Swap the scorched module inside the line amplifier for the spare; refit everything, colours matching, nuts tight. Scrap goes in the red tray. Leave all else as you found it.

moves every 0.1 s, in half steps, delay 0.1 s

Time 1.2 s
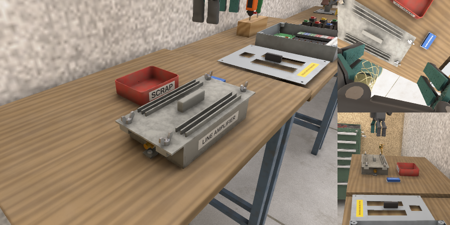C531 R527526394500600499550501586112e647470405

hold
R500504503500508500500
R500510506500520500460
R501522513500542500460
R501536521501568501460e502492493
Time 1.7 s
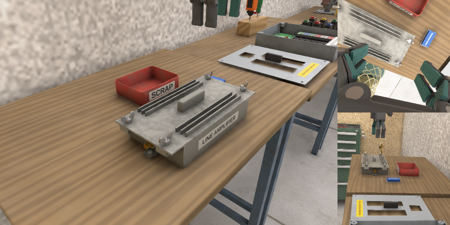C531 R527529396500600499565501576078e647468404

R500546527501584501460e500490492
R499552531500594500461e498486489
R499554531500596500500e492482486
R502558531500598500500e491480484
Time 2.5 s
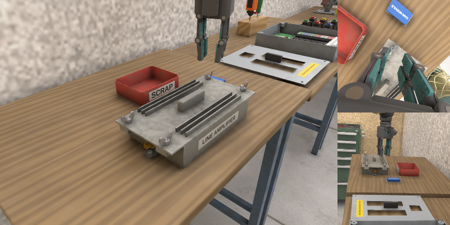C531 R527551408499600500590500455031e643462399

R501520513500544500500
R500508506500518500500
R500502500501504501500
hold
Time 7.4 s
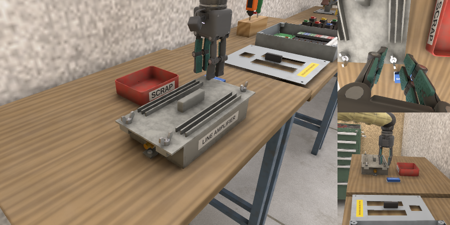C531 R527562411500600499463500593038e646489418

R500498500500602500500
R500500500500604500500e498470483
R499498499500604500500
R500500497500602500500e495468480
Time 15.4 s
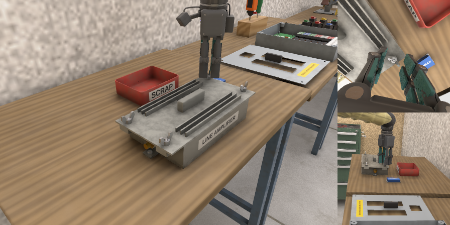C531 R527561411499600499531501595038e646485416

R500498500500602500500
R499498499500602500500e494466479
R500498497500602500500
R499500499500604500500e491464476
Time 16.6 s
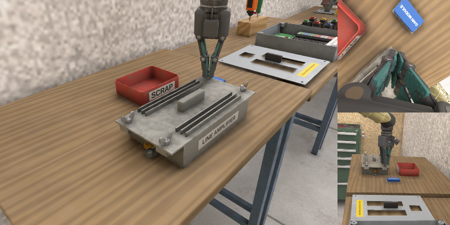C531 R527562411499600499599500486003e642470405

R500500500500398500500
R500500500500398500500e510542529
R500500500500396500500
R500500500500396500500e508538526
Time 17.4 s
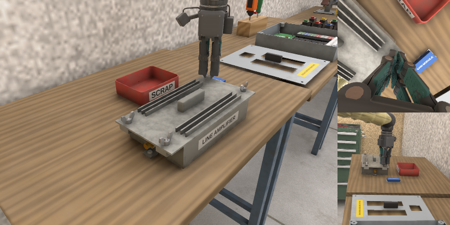C531 R527562411500600500506500600003e646488417

R500498500500396500500
R500498500500396500500e502528514
R499498499500398500500
R499498499500400500500
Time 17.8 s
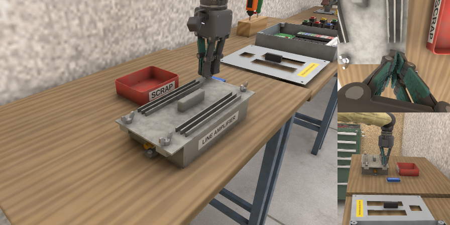C531 R527562411500600499433500574003e646494420

R499498499500420500500e501520510
R499498499500442500500
R501498499500468500500
hold
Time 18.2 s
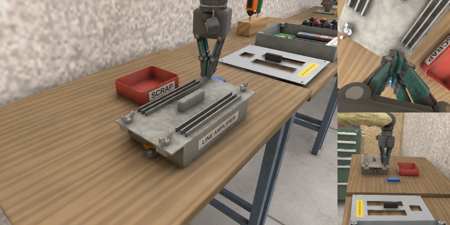C531 R527562411500600499408500539003e646496422

hold
R499498499500500500500
hold
R499498499500512500532
R501498499500532500500
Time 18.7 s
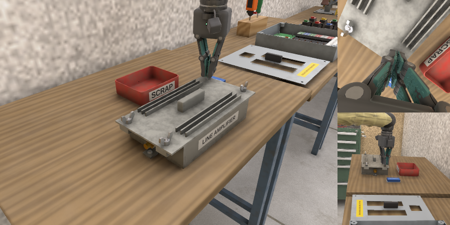C531 R527562411500600499408500540003e646496422

R501496499500558500500e502490496
R500494500500584500500
R500494500500598500500e500476489
R499492499500604500500
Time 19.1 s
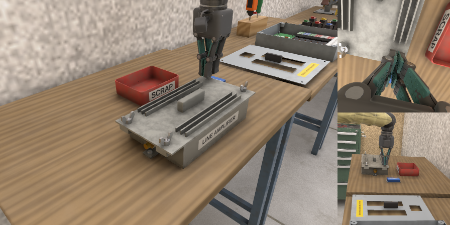C531 R527562411499600499445500584009e646493420

R499494499500604500500e498472486
R501500499500604500500
R501500499500604500500e499472484
R499498499500602500500
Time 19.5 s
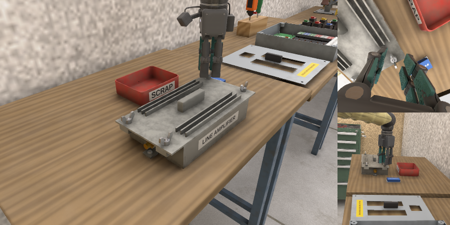C531 R527561411499600499521501598038e646486417

R499498499500604500500e494470481
R501500499500604500500
R500500500500602500500e494466479
R499498499500602500500e492464477
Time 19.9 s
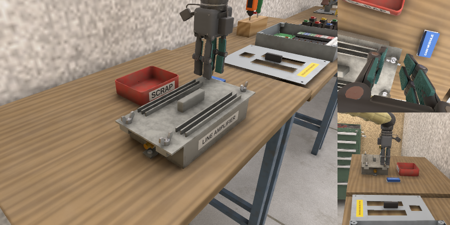C531 R527561411499600499578501562038e645481413

R499500499500602500500
R501502499500602500500e487460471
R501502499500590500462
R499502499500570500500e489474480
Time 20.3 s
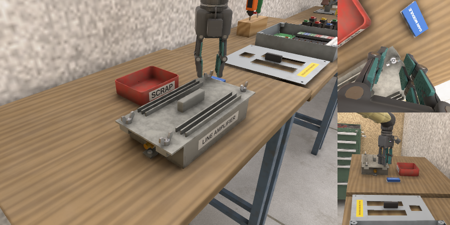C531 R527562411499600500598501482038e642470406

hold
R500500500500486500500
R500500500500446500500e509524519
R500500500500416500500
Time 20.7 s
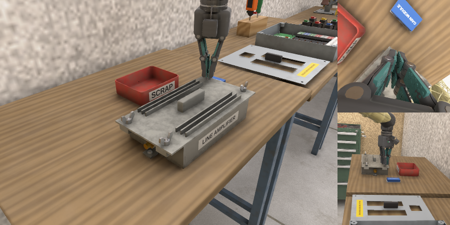C531 R527562411499600499598501479003e642470405

R500500500500400500500e512542530
R500500500500396500500e512546533
R500500500500396500500
R500500500500396500500e508536523
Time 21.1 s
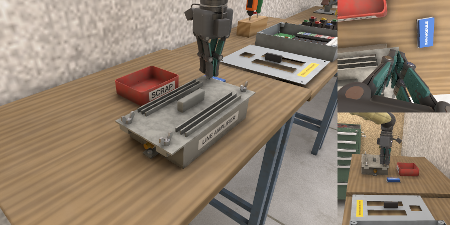C531 R527562411500600499581501559003e645479412

R500500500500396500500e508540523
R500500500500396500500
R500498500500396500500e505534520
R500498500500398500500
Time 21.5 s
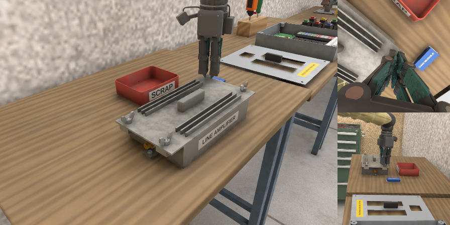C531 R527562411500600499515501599003e646487417

R500498500500398500500e504530516
R499498499500398500500
R499498499500396500500e502526514
R500498500501398501500
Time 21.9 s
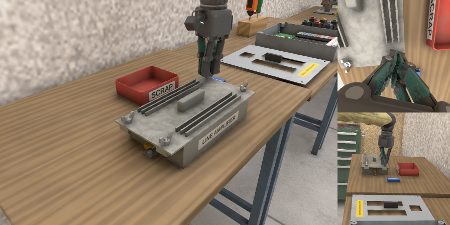C531 R527562411500600499440500580003e646493420

R500498500500410500500
R501498499500428500500e501518507
R500498497500466500532
R500498497500514500500
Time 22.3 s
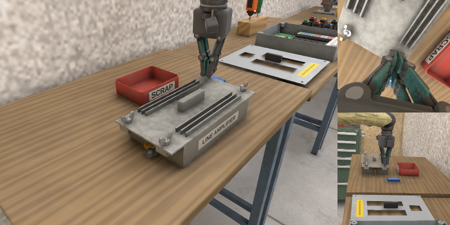C531 R527562411500600499409500541004e647497422

R500496497500554500500
R500494500500584500500e500482492
R500494500500600500500
R499500499500602500500e498476489
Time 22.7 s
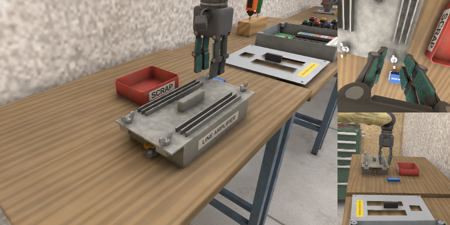C531 R527561411499600499438500578038e647494420

R499498499500602500500
R501500499500604500500e498474486
R501498499500604500500
R499498499500602500500e493472484
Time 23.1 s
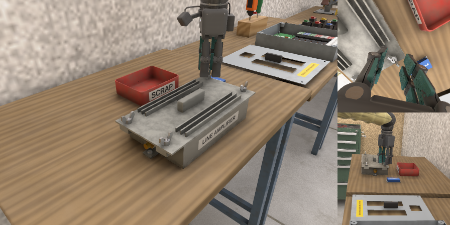C531 R527561411499600499521501598038e646486416

R499498499500602500500
R500500497500604500500e494468481
R500498500500602500500
R500498500500602500500e491464476
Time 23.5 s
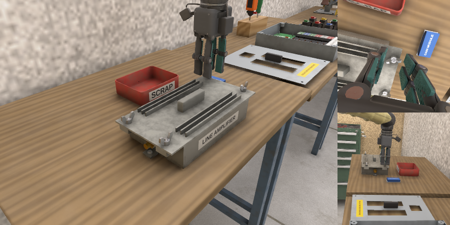C531 R527561411499600499578501562038e645481414

R499500499500604500500
R500502497500604500500e488462473
R501502499500590500462
R500502500500568500500e491474478
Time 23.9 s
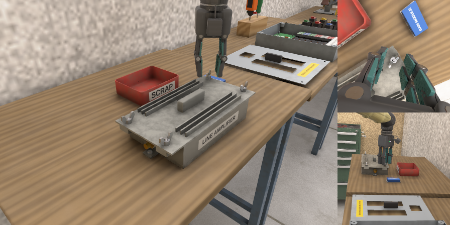C531 R527562411499600499598501482038e643471406

hold
R499500499500488500500
R501500499500446500500e508524520
R501500499500414500500
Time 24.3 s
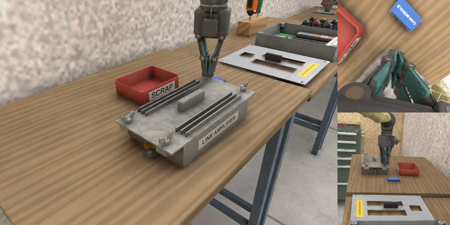C531 R527562411499600499598500479003e642470405

R501500499500400500500e512542530
R501500499500398500500
R501500499500398500500e509542527
R500500497500396500500
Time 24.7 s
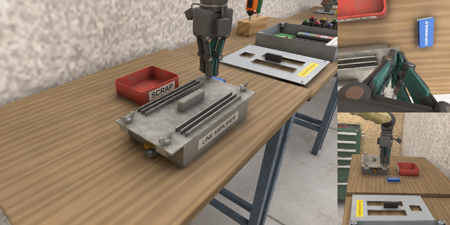C531 R527562411500600499581501559003e645480413

R501500499500396500500e506538524
R501500499500396500500
R501500499500396500500e505534520
R501500499500398500500
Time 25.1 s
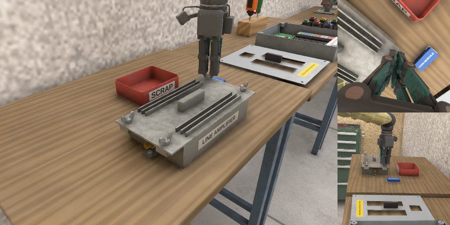C531 R527562411499600500515500599003e646487417

R501500499500398500500e504530516
R501498499500396500500
R501498499500398500500e502530514
R501498499500398500500
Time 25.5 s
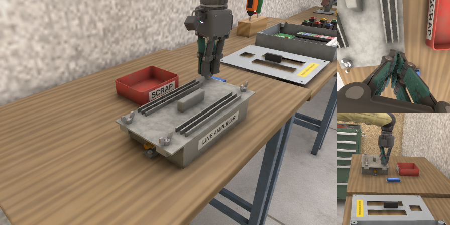C531 R527562411500600500441500581003e647493420

R501498499500408500500
R501494499500428500500e501514507
R499492499500454500500
R500496500
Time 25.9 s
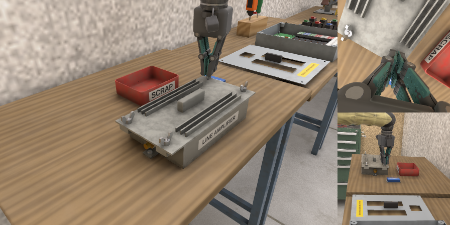C531 R527561411499600499408500538003e647497422

hold
R500500497500500500500
hold
R499492499
R500480500
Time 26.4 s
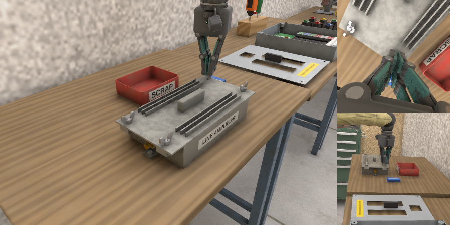C531 R527561411499600499407500537003e647496422

R503476500500510500500
R508482500500526500500
R517488503500548500500e516496496
R524496505501570499500e523496498
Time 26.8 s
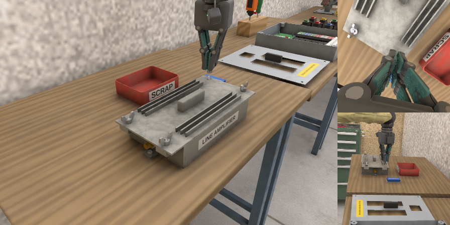C531 R528557411499600499413500549003e649495421

R529500508501584499500e527494497
R529498508500592500500e530490494
R531502507500594500500e530492494
R531504507500594500500e530492494
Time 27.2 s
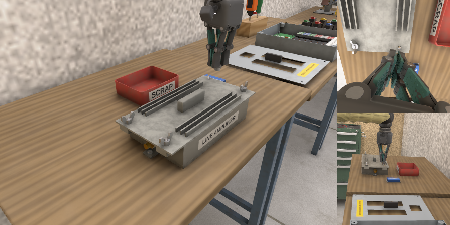C531 R535557413499600500461500592003e656493420

R529518508500594500500e530498497
R529536508500592500500e527504500
R529556508499590499500e524510502
R527568508500582500500e520514504
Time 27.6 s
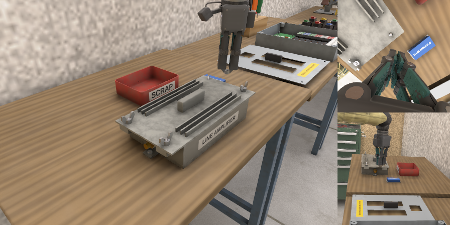C531 R541563415499600500530500595003e662494420

R521568505500566500500
R513552502500540500500
R506534500500518500500
R501516499500506500500
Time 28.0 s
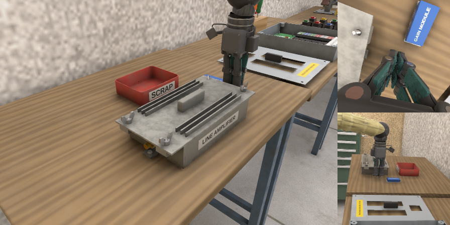C531 R545576416499600500566501575003e664496420

R501506499500502500524
hold
hold
R499498499
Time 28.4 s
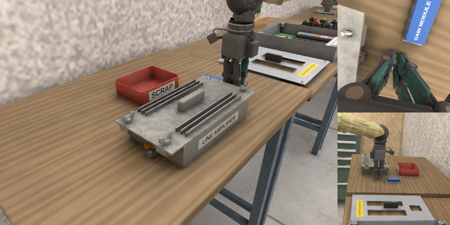C531 R545577416499600499568501574019e664497420

hold
hold
hold
hold
R500486497
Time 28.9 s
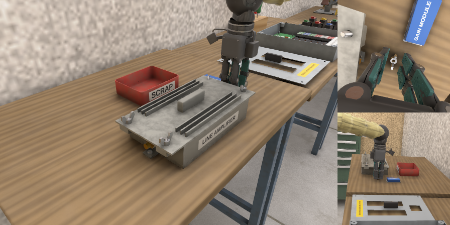C531 R545577416499600499568501574030e663497420

R500472497
R500450494500506500500e507488493
R499432490500518500500e507480490
R499424479500540500500e505464482
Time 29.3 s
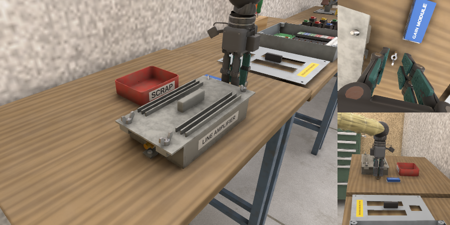C531 R545569416499600499570501571030e665494419

R500428467500562500500e502454476
R501446458500578500500e500452473
R502468455500586500500e497452473
R500486453500592500500e494454473
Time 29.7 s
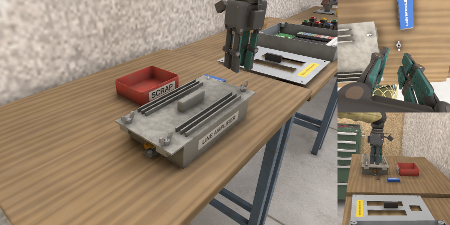C531 R546556408499600500596501529030e665483413

R500496453499592499500e493454471
R500500453499590499500e491452470
R502498455500586500500e491452467
R501498463500572500500e494458470
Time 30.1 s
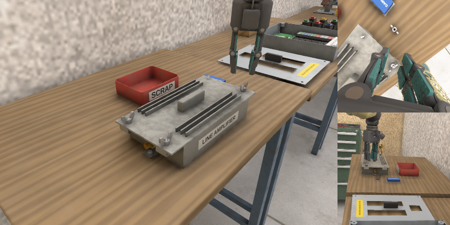C531 R546555398500600500592500462030e663473406

R501500475500552500500e495470477
R500500486499530501500
R499500493499512501500
hold
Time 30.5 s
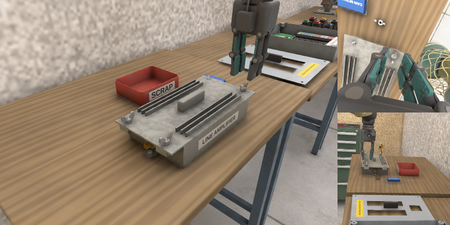C531 R546555393499600500574500433030e663468403

hold
R500510500
R501522499
R500528500
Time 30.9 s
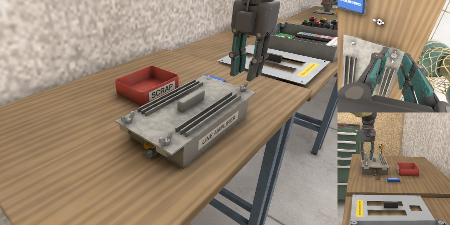C531 R546556393499600499574500433030e662468403

R500526500501500499500
R500518500e494506505
R499510499
R500506500
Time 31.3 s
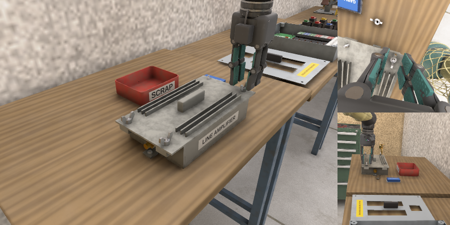C531 R546562393500600500574500433030e661469404

R500504500
hold
hold
R500500497500500500470
